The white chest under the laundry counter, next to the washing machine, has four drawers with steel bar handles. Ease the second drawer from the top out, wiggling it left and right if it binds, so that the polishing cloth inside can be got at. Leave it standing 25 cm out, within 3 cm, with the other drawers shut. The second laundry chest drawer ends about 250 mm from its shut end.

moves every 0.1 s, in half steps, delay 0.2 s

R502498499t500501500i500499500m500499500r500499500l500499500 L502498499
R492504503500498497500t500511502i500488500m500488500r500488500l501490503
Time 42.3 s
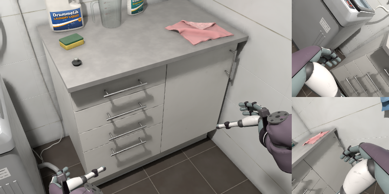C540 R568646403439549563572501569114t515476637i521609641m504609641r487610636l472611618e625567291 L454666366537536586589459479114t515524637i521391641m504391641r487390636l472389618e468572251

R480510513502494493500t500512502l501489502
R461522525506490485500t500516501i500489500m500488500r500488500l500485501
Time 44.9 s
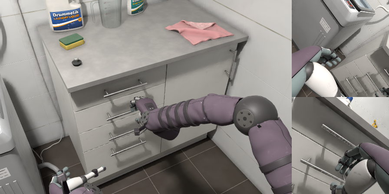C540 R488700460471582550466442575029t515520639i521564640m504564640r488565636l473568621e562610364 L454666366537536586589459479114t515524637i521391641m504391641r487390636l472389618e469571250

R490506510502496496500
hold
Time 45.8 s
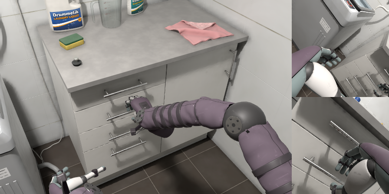C540 R485702463473582551462443573029t515520639i521564640m504564640r488565636l473568621e559614365 L454666366537536586589459479114t515524637i521391641m504391641r487390636l472389618e469571250

hold
hold
R501498502
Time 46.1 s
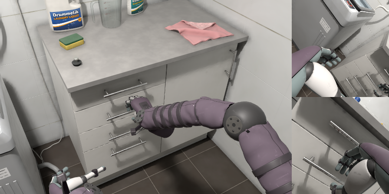C540 R486701463473582551462443573029t515520639i521564640m504564640r488565636l473568621e559613365 L454666366537536586589459479114t515524637i521391641m504391641r487390636l472389618e469571250

R495502514
R488508527
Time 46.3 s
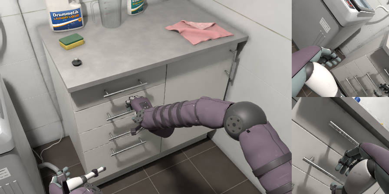C540 R486701463473582551462443573029t515520639i521564640m504564640r488565636l473568621e559613365 L454666366537536586589459479114t515524637i521391641m504391641r487390636l472389618e469571250

R480518540
R476524548502500499500
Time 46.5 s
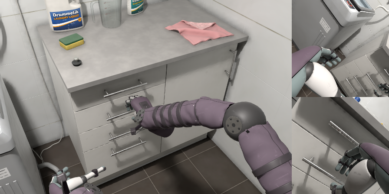C540 R485702465473582551462443573029t515520639i521564640m504564640r488565636l473568621e558615365 L454666366537536586589459479114t515524637i521391641m504391641r487390636l472389618e469571250

R477532543
R481538535
